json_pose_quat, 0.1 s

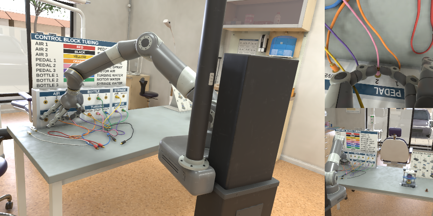R 701 440 887, 41 7 -91, -33 94 -7, 5, tips 0 -16 158, 30 117 164, 0 12 161, -30 126 156. Base. Camera -573 540 1283, 86 -44 -24, -43 -90 10
{"arm": {"position": [0.701, 0.440, 0.887], "rotation": [0.211, -0.169, 0.963, 0.002], "gripper": 0.005, "thumb": [0.000, -0.016, 0.158], "index": [0.030, 0.117, 0.164], "middle": [0.000, 0.012, 0.161], "ring": [-0.030, 0.126, 0.156]}, "base": [0.000, 0.000, 0.000]}

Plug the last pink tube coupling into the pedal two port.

{"arm": {"position": [0.714, 0.442, 0.888], "rotation": [0.214, -0.175, 0.961, 0.003], "gripper": 0.000, "thumb": [0.000, -0.002, 0.148], "index": [0.030, 0.120, 0.162], "middle": [0.000, -0.013, 0.143], "ring": [-0.030, 0.130, 0.152]}}
